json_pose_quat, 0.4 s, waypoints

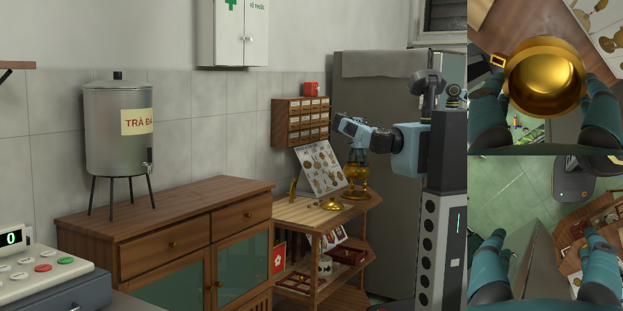R 219 -301 371, 0 0 -100, 0 100 0, 112, tips 19 -66 131, 19 66 131, -19 66 131, -19 -66 131. L 531 22 189, 0 0 -100, 97 -23 0, 112, tips 19 65 131, 19 -66 130, -19 -66 130, -19 65 131. Base. Camera -1698 1624 676, 92 -36 -17, -37 -93 0
{"right": {"position": [0.219, -0.301, 0.371], "rotation": [0.001, 0.000, -1.000, -0.001], "gripper": 0.112, "thumb": [0.019, -0.066, 0.131], "index": [0.019, 0.066, 0.131], "middle": [-0.019, 0.066, 0.131], "ring": [-0.019, -0.066, 0.131]}, "left": {"position": [0.531, 0.022, 0.189], "rotation": [0.001, -0.785, -0.619, 0.000], "gripper": 0.112, "thumb": [0.019, 0.065, 0.131], "index": [0.019, -0.066, 0.130], "middle": [-0.019, -0.066, 0.130], "ring": [-0.019, 0.065, 0.131]}, "base": [0.000, 0.000, 0.000]}

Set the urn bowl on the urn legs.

{"right": {"position": [0.218, -0.300, 0.371]}, "left": {"position": [0.531, 0.023, 0.179], "gripper": 0.100, "thumb": [0.019, 0.035, 0.136], "index": [0.020, -0.020, 0.134], "middle": [-0.018, -0.020, 0.134], "ring": [-0.018, 0.025, 0.135]}, "base": [0.000, 0.000, -0.001]}
